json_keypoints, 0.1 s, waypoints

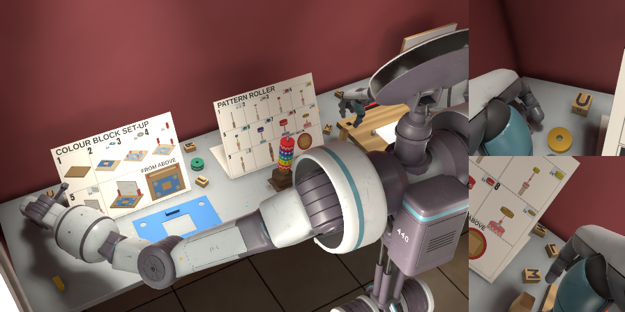R 663 -359 133, 0 0 -100, 98 18 1, 28, tips 21 24 153, 22 91 155, 9 55 93. L 705 798 40, 30 -29 -91, -71 -71 0, 34, tips 23 -21 139, 23 -96 140, 9 -55 94. Base. Camera -611 717 1467, 65 -30 -70, -40 -92 2
{"right": {"points": [662.6, -359.1, 253.1, 639.6, -362.8, 133.0, 686.7, -354.2, 133.2], "thumb": [21.4, 24.4, 153.2], "index": [22.1, 90.8, 154.9], "middle": [8.6, 54.5, 92.9]}, "left": {"points": [669.4, 833.0, 148.5, 686.1, 778.6, 39.4, 724.3, 816.8, 39.6], "thumb": [23.4, -20.9, 138.7], "index": [23.2, -95.9, 140.5], "middle": [8.8, -54.8, 93.5]}, "base": [0.0, 0.0, 0.000]}

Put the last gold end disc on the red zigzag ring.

{"right": {"points": [662.9, -359.4, 253.1, 639.9, -363.1, 133.0, 686.8, -354.5, 133.2], "thumb": [21.5, 23.9, 153.4], "index": [22.0, 90.1, 154.5], "middle": [8.5, 54.5, 93.4]}, "left": {"points": [676.9, 830.3, 144.4, 693.1, 775.6, 35.4, 731.9, 813.4, 35.7], "thumb": [23.5, -21.0, 139.0], "index": [23.1, -95.5, 139.6], "middle": [8.7, -55.4, 94.2]}, "base": [0.1, 0.5, 0.000]}
